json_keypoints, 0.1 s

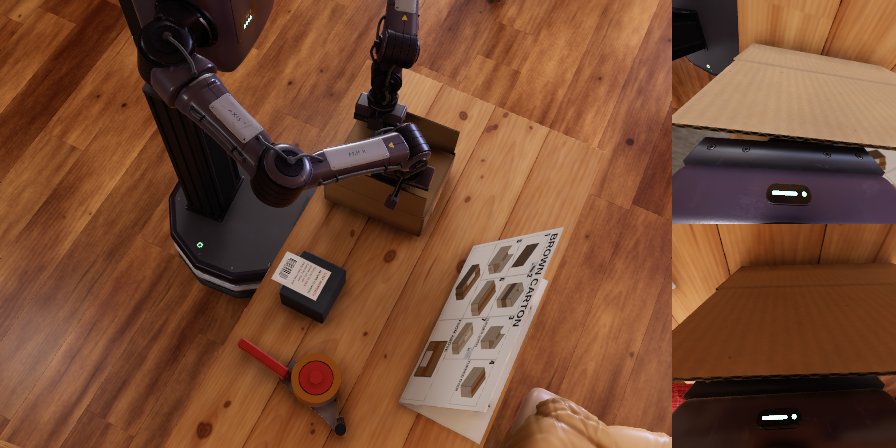R 521 -64 113, -1 26 -97, -100 -3 0, 0. L 412 9 121, 1 -21 -98, 100 3 1, 0. Base. Camera 665 -877 1624, -16 39 -91, 93 38 0
{"right": {"points": [521.2, -95.2, 228.6, 530.5, -63.7, 112.7, 510.5, -64.2, 112.7]}, "left": {"points": [410.6, 34.1, 238.4, 421.9, 9.0, 121.2, 401.9, 8.4, 121.1]}, "base": [0.0, 0.0, 0.000]}

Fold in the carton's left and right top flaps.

{"right": {"points": [521.5, -95.9, 227.0, 530.8, -64.8, 111.0, 510.8, -65.4, 111.0]}, "left": {"points": [411.9, 35.8, 237.8, 428.5, 10.8, 120.4, 395.6, 9.9, 120.6]}, "base": [-0.1, 0.1, 0.000]}
